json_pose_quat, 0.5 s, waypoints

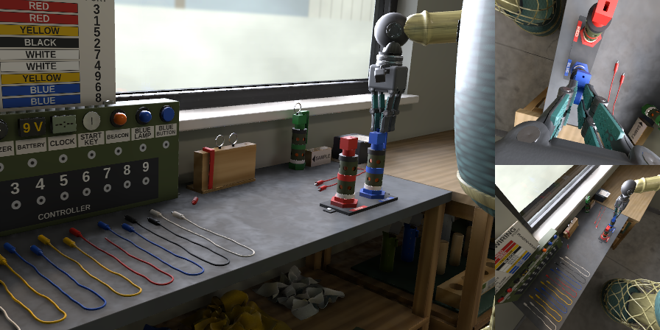R 507 -561 193, -1 1 -100, 98 -20 -1, 13. Base. Camera 5 784 423, 54 -80 -24, -82 -57 5
{"arm": {"position": [0.507, -0.561, 0.193], "rotation": [0.009, -0.774, -0.633, 0.001], "gripper": 0.013}, "base": [0.000, 0.000, 0.000]}

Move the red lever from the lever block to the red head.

{"arm": {"position": [0.508, -0.560, 0.195], "rotation": [0.003, -0.776, -0.631, -0.003], "gripper": 0.036}}
